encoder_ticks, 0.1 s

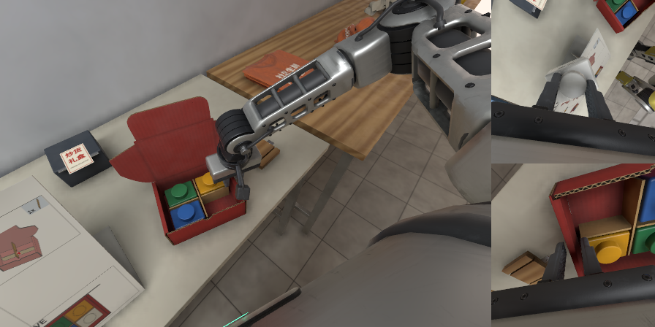R joints 89 37 -119 113 -117 62 -93, 405 -140 63, 21 0 -98, 1 100 0, 24. L joints 135 67 -110 114 -66 92 -9, 380 271 376, 14 -13 -98, -83 -56 -4, 39. Torso joints 463. Base. Head -26 52. Camera 108 -33 529, 55 -27 -79, -44 -90 0
3059,2466,688,3337,714,2750,991,24,3587,2815,799,3351,1296,3098,1940,39,463,0,0,2048,1752,2639

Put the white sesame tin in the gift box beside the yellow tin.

3070,2471,693,3346,725,2757,987,24,3587,2815,800,3351,1296,3099,1941,29,463,0,0,2048,1752,2639
